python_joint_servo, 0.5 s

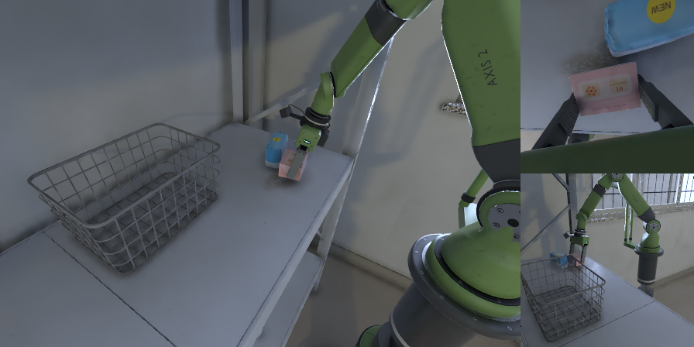R joints 30 34 112 15 29 108, 385 -180 40, 24 5 -97, 24 -97 1, 86. Camera 174 369 427, 41 -70 -59, -85 -53 3
arm.servo_j([0.529, 0.592, 1.953, 0.269, 0.514, 1.886])
arm.gripper.move(0.086)

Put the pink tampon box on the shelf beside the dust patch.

arm.servo_j([0.535, 0.642, 1.966, 0.368, 0.449, 1.812])
arm.gripper.move(0.083)
